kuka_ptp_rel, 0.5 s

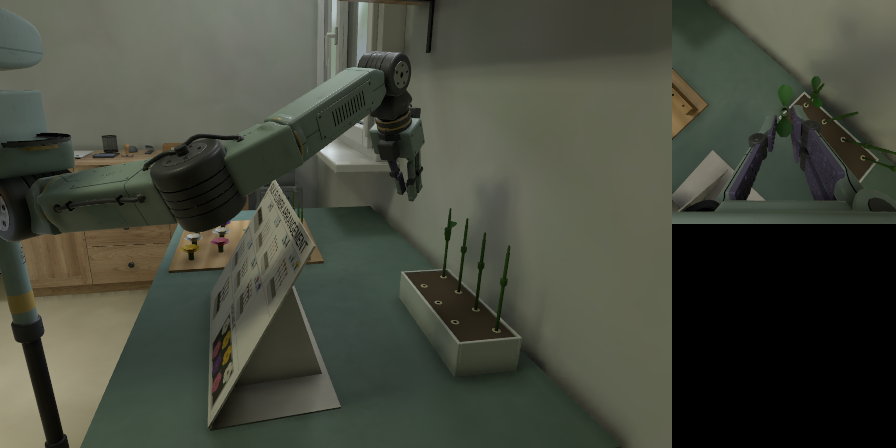R joints 42 99 -68 75 -83 84 -7, 888 32 270, 36 34 -87, 68 -74 0, 18. Torso joints 611. Base. Camera 565 -778 465, 20 93 -31, 98 -21 2

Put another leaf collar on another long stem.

PTP_REL {A1 0.15, A2 -0.08, A3 0.05, A4 -2.20, A5 0.23, A6 0.31, A7 -2.36}
GRIP(16.3)
